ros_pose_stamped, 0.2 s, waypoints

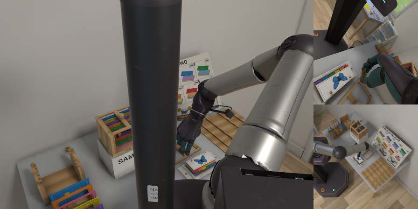R 432 98 108, 6 13 -99, -91 42 0, 15, tips 15 31 125, 24 60 126, 6 61 125, -10 42 59, -21 40 54. Base. Camera -286 121 811, 81 10 -57, 12 -99 -1
pose: {position: {x: 0.4317, y: 0.0975, z: 0.1078}, orientation: {x: -0.536, y: 0.841, z: 0.039, w: 0.063}}
gripper: {position: 0.0153}
thumb: {thumb_x: 0.0150, thumb_y: 0.0305, thumb_z: 0.1245}
index: {index_x: 0.0237, index_y: 0.0605, index_z: 0.1256}
middle: {middle_x: 0.0062, middle_y: 0.0612, middle_z: 0.1255}
ring: {ring_x: -0.0097, ring_y: 0.0416, ring_z: 0.0593}
little: {little_x: -0.0215, little_y: 0.0401, little_z: 0.0540}
base: {forward: 0.0000, left: 0.0000, turn_left: 0.000}

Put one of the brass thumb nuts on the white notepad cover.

pose: {position: {x: 0.4624, y: 0.0510, z: 0.0997}, orientation: {x: -0.670, y: 0.739, z: 0.046, w: 0.053}}
gripper: {position: 0.0004}
thumb: {thumb_x: 0.0158, thumb_y: 0.0360, thumb_z: 0.1226}
index: {index_x: 0.0232, index_y: 0.0578, index_z: 0.1248}
middle: {middle_x: 0.0060, middle_y: 0.0594, middle_z: 0.1240}
ring: {ring_x: -0.0097, ring_y: 0.0417, ring_z: 0.0595}
little: {little_x: -0.0209, little_y: 0.0401, little_z: 0.0549}
base: {forward: 0.0001, left: 0.0000, turn_left: 0.000}
